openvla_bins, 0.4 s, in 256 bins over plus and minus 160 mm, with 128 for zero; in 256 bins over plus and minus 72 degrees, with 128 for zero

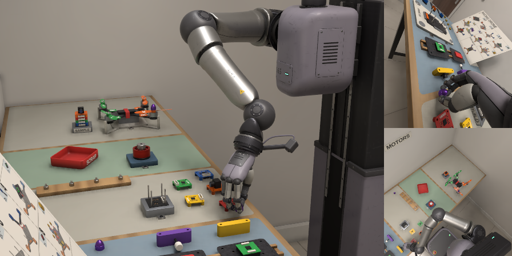R 101 165 1087, 1 95 31, -60 25 -76, 8, tips 12 30 103, 22 52 105, 4 50 104, -9 34 53. Base. Camera 523, -1 -95 -31

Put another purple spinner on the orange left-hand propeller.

104 56 142 128 128 128 0 127 123 131 128 131 130 128 131 130 128 128 126 128 128 128
